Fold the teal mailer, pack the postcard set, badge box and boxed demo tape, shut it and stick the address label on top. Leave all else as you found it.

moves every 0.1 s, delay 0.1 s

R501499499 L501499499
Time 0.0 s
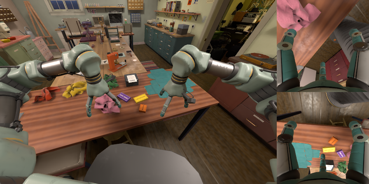C543 R541592329500600500401500515142t500418647i571541647m429541647e605545302 L456591329500600500599500485142t500582647i571459647m429459647e389547313

B500498501
B502492504
R501499498 L501498498 B504484508
B506475511
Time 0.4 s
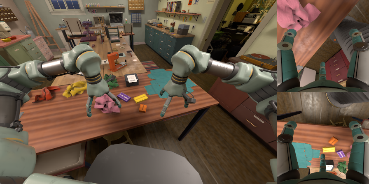C543 R542592329500600500401500515142t500418647i571541647m429541647e606545302 L456591329501600500599499485142t500582647i571459647m429459647e390547313

B507468515
B509460518
B511454522
B512448525
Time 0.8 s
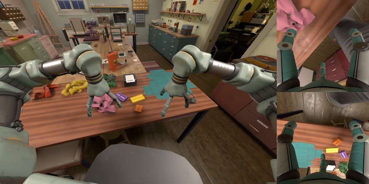C543 R542592329500600500401500515142t500418647i571541647m429541647e604545301 L457591329500600500599500485142t500582647i571459647m429459647e389547314

B513443527
B515438529
B516435531
B516432532
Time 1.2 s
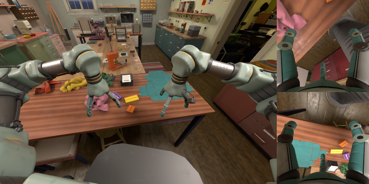C543 R542592329500600500401500515142t500418647i571541647m429541647e603545301 L456591329500600500599500485142t500582647i571459647m429459647e388547314

B517430533
B517430534
B517430534
B517431532
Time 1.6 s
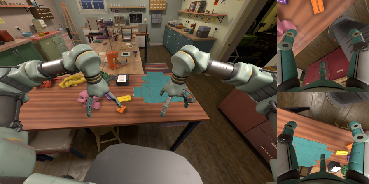C543 R541592329500600500401500515142t500418647i571541647m429541647e602545301 L456591329500600500599500485142t500582647i571459647m429459647e386547314

B517433531
B515436530
B514440529
B513445527
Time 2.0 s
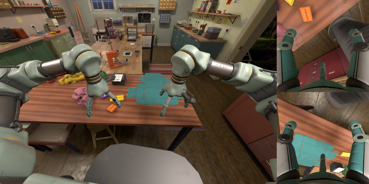C543 R541592329500600500401500515142t500418647i571541647m429541647e602545301 L456591329500600500599500485142t500582647i571459647m429459647e386547314

B512450524
B510456520
B509463517
B507471514
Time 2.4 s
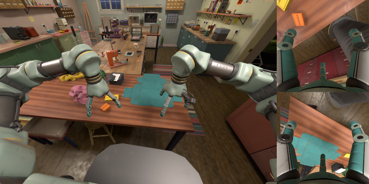C543 R541592329500600500401500515142t500418647i571541647m429541647e604545302 L456591329500600500599500485142t500582647i571459647m429459647e388547313

B505479511
B503487506
B501494502
hold
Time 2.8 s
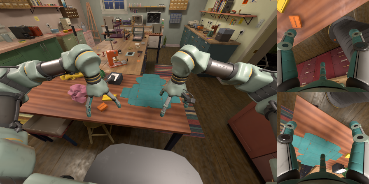C543 R541592329500600500401500515142t500418647i571541647m429541647e603545302 L455591329500600500599500485142t500582647i571459647m429459647e387547312

hold
hold
hold
hold
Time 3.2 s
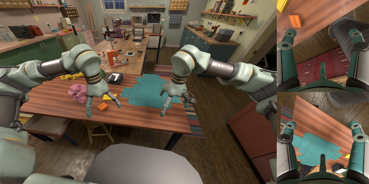C543 R542592329500600500401500515142t500418647i571541647m429541647e605545302 L456591329500600500599500485142t500582647i571459647m429459647e389547313

hold
hold
hold
hold
R500503499e500505500 L500503499e501504501
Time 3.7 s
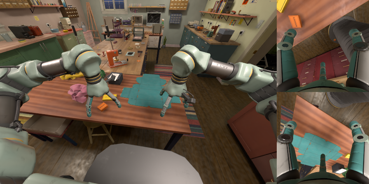C543 R541592329500600500401500515142t500418647i571541647m429541647e605545302 L456591329500600500599500485142t500582647i571459647m429459647e389547313

R501510499e499512500 L501510499e501512501
R501520499e499521500 L501519499e501521501
R501526499e499528500 L501526499e501528501
R500530499e499531501 L500530499e501532501
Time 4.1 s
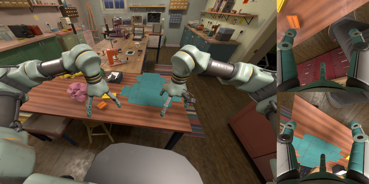C543 R541592329500600500401500515142t500418647i571541647m429541647e605544302 L456591329500600500599500485142t500582647i571459647m429459647e389545313

R500532499e500532501 L500532499e501532501
R500525498e500526501 L500525498e501525500
R501521498e500523500 L501521498e501522501
R501519498e500522500 L501520498e501522501
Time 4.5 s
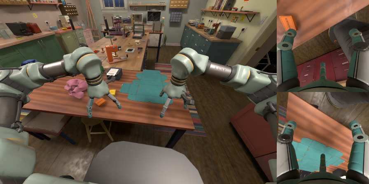C543 R541594329500600500401500515142t500418647i571541647m429541647e605547302 L456593329500600500599500485142t500582647i571459647m429459647e389548312

R501520499e499522500 L501520498e501522501
R500520499e499522501 L500519499e502523501
R500517499e498519501 L500516499e502520501
R500509499e498513501 L500509499e502514501
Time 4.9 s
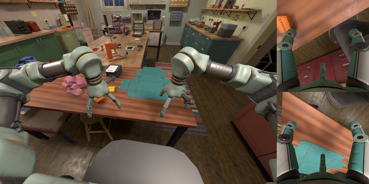C543 R541593329500600500401500515142t500418647i571541647m429541647e605546302 L456592329500600500599500485142t500582647i571459647m429459647e389548313

L501503499e501506501
hold
hold
hold
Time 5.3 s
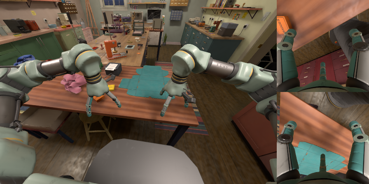C543 R541592329500600500401500515142t500418647i571541647m429541647e605545302 L456591329500600500599500485142t500582647i571459647m429459647e389547313

hold
R501500497503481499500t500502500i499499500m501499500 L518499515500485500500
R502499495507462499500t500510500i492495500m508495500 L536498530500471500500
R503498494509449499500t500512500i490494500m510494500 L549497541500461500500
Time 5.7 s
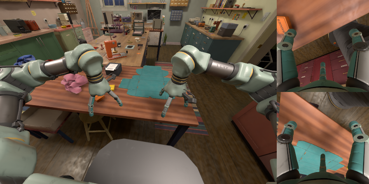C543 R542592329501600503400501494141t500422647i568539647m432539647e606544302 L462591334501600500600499501142t500582647i571459647m429459647e395548317

R504498495510447499500t500510500i491495500m509495500 L551497542500459501500
R503498494510446499500t500507499i491495499m509495499 L551497542501458501500
R503498494510446498500t500506500i491495500m509495500 L550498541501459500500
R503498493509446498500t500505500i491495500m509495500 L550498542501459500500
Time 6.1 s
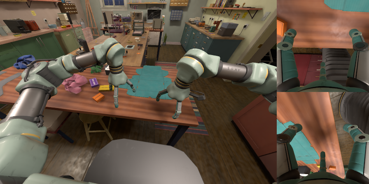C543 R542592328496599514421506439116t500433647i557533647m443533647e609541298 L477590348500600499589501546142t500582647i571459647m429459647e410548326

R502498494509447498500t500506500i490494500m510494500 L549497542501459500500
R502498495509447499500t500507500i490494500m510494500 L549497542501459500500
R503498495510447498500t500508500i490494500m510494500 L549499542501459500500
R503498495512447494500t500508500i491495500m509495500 L546507539501462500500
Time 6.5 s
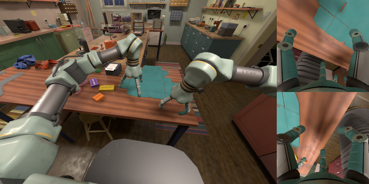C543 R543591326487597520477517404093t500441647i545526647m455526647e616540293 L496590363500600499554501584142t500582647i571459647m429459647e432548332

R502498495516449490500t500508500i496498500m504498500 L540517534502466500500e558504501
R501498494518450488500t500508500i497498500m503498500 L527531524502477500500
R500498494518450488500t500508500 L514539514502486499500
R500498494518450488500t500502500i494496499m506496499 L504531506
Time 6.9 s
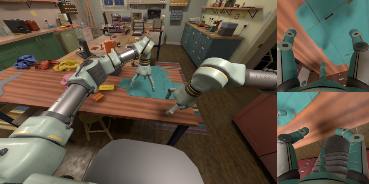C543 R543591325483594529542534416077t500451647i539522647m461522647e620538288 L509598375499600499518501598142t500582647i571459647m429459647e453549333

R501498495518450487500t500509498i484491496m516491496
R502498495519451487500t500503499i497499499m503499499
R502498494519451488500t500501500i505503501m495503501 L499499498
R502498495519450488500t500498501 L499499498500500500500
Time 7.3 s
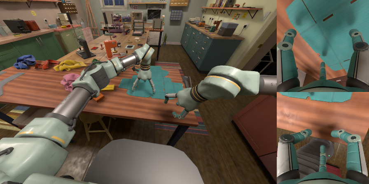C543 R544591323476590538587537467059t500458646i531518645m469518645e624537283 L510604376500600500515500599142t500582647i571459647m429459647e455554333

R502498496517453488500e515500480
R501498497512468492500
R499499498505485496500
hold
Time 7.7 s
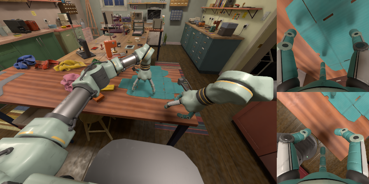C543 R545590323467586540594526520071t500456646i538521647m462522647e629537276 L510604376500600500515500599142t500582647i571459647m429459647e454554333

hold
R499499499500500500500
hold
hold
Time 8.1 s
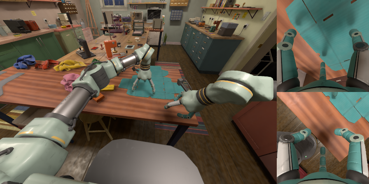C543 R545590322467586540594526522071t500456647i538522647m462522647e630537275 L510604376500600500515500599142t500582647i571459647m429459647e455554333

hold
R498498498 L498498498
R498497498
L498497498
L498498498
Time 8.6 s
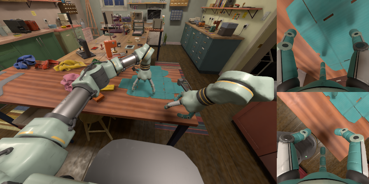C543 R545590322467586540594526522071t500456647i538522647m462522647e630537275 L510603376500600500515500599142t500582647i571459647m429459647e454554333

hold
hold
L499499499
R498499499 L499504499
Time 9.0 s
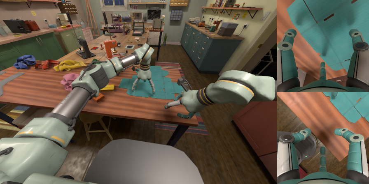C543 R545590322467586540594526522071t500456647i538522647m462522647e630537275 L510603376500600500515500599142t500582647i571459647m429459647e454554333

L500516498
L500525497
R499499499 L499525497
L498517491
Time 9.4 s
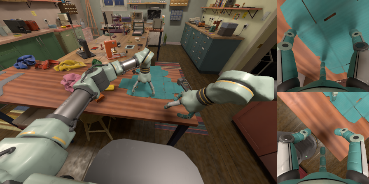C543 R544590322467586540594526522071t500456647i538522647m462522647e629537275 L510610376500600500515500599142t500582647i571459647m429459647e454557333

L496507477500500500500
L493506462
L492506455
L492505453t500498501
